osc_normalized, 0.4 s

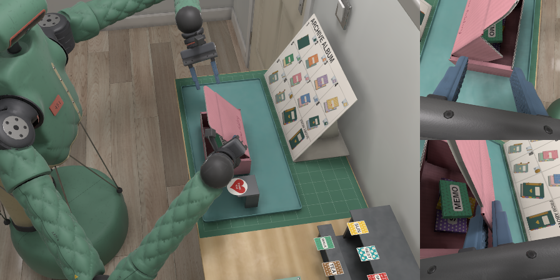R 748 -182 129, 18 88 -43, 72 17 67, 7. L 655 20 170, 33 -63 -70, -94 -22 -25, 56. Base. Camera 743 -1092 1217, -5 64 -77, 100 8 0

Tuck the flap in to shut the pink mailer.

[0.003, -0.003, -0.003, 0.000, 0.000, 0.000, 0.92, 0.146, -0.113, 0.477, 0.051, -0.060, 0.009, -0.01, 0.000, 0.000, -0.001]
